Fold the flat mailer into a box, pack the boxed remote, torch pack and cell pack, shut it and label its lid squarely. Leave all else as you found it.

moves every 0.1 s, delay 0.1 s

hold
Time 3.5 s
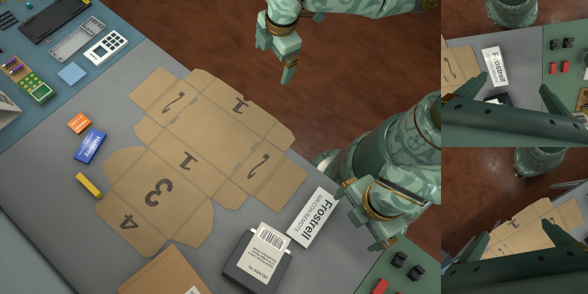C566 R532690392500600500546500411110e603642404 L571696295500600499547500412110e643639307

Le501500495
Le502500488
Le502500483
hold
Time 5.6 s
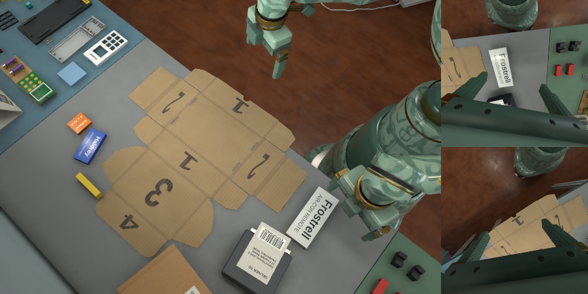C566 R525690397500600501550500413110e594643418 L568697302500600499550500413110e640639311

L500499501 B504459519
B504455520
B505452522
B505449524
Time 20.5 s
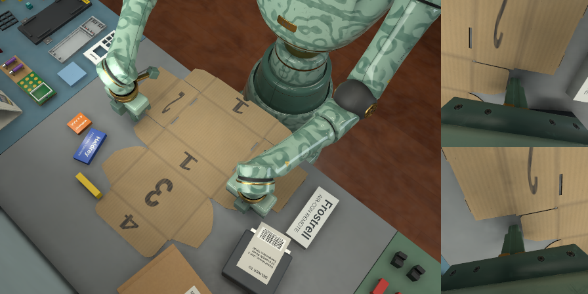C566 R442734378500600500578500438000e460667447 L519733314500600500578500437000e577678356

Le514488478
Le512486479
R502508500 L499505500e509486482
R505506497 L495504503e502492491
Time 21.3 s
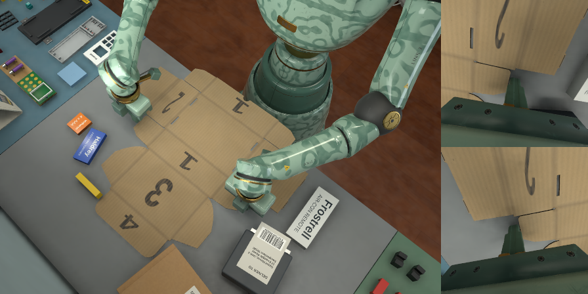C566 R443734377499600500578501438000e460667446 L518733314500600499578499437000e582671347

L497494502
L496487502
L495482504
L492478506
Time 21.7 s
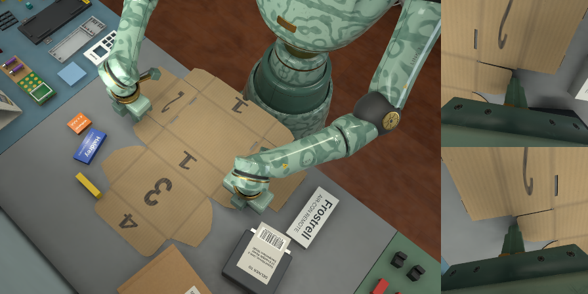C566 R443734377499600500578501438000e460667446 L517731315500600499578499437000e582671346

L488477509
L482477514
L476481519
L470491524
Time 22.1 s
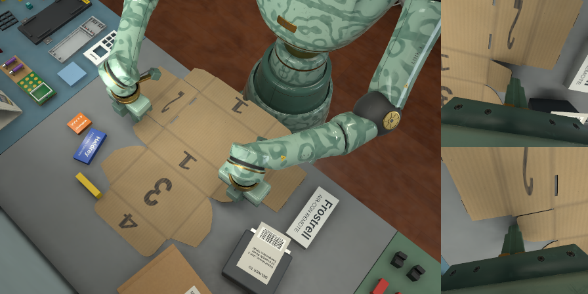C566 R443734377499600501578501438000e460667446 L513722318501600499578499437000e580669345

L468502526
L471508523
L476515519
L482522515
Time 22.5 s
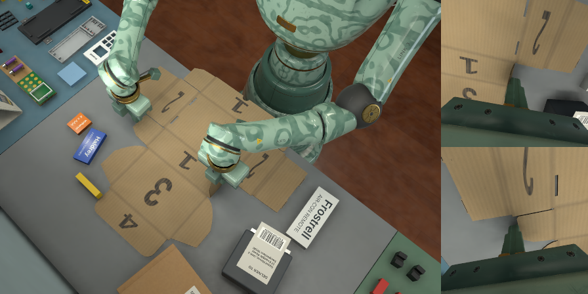C566 R443734377499600500578501438000e460667446 L500722329500600500578500437000e568668351

L488524510
L494522506
L497517502
R505502497 L500509500
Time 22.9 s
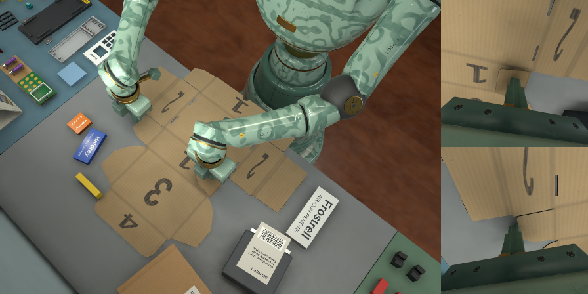C566 R443734377499600500578501438000e460667446 L496730332500600500577500437000e564668355

R505501496
R505498496
R506494496
R506487497 L500503501
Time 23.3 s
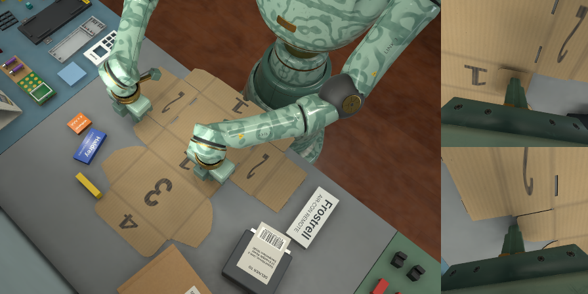C566 R443734377499600500578501438000e460667446 L496731332500600500577500437000e564668355

R506481496
R509478493
R512477490
R519478485
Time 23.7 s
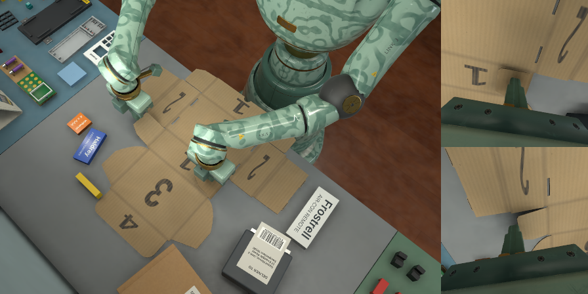C566 R445726376499600500578501437000e458665446 L496731332500600499577500437000e564668355

R525482481
R531490476
R533501475
R529509477
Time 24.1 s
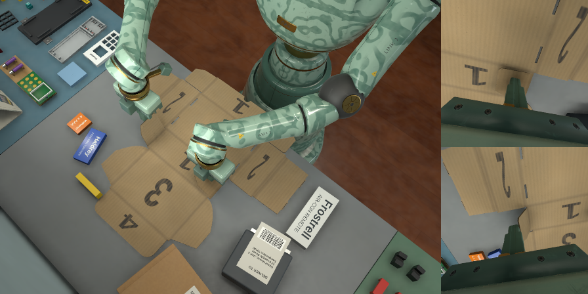C566 R453720369499600500578500438000e461664441 L496731332500600499577500437000e564668355

R524516481
R518522485
R513523490
R507521495
